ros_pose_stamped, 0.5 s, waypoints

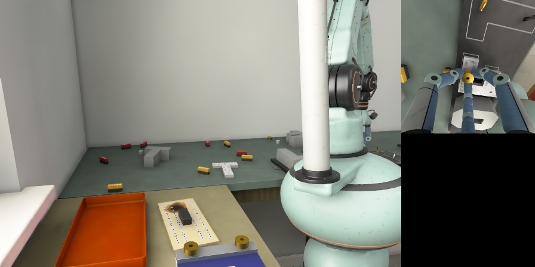R 23 -399 51, 0 0 -100, -62 79 0, 21, tips 0 -19 147, 16 9 147, -16 9 147. Base. Camera -327 775 381, 70 -67 -25, -70 -72 0
pose: {position: {x: 0.0228, y: -0.3995, z: 0.0509}, orientation: {x: 0.327, y: -0.945, z: 0.000, w: 0.000}}
gripper: {position: 0.0207}
thumb: {thumb_x: 0.0000, thumb_y: -0.0186, thumb_z: 0.1473}
index: {index_x: 0.0156, index_y: 0.0088, index_z: 0.1470}
middle: {middle_x: -0.0161, middle_y: 0.0091, middle_z: 0.1475}
base: {forward: 0.0000, left: 0.0000, turn_left: 0.000}

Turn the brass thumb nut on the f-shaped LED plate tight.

pose: {position: {x: 0.0230, y: -0.3995, z: 0.0517}, orientation: {x: 0.614, y: -0.789, z: 0.001, w: 0.001}}
gripper: {position: 0.0341}
thumb: {thumb_x: 0.0000, thumb_y: -0.0244, thumb_z: 0.1469}
index: {index_x: 0.0221, index_y: 0.0123, index_z: 0.1461}
middle: {middle_x: -0.0219, middle_y: 0.0126, middle_z: 0.1466}
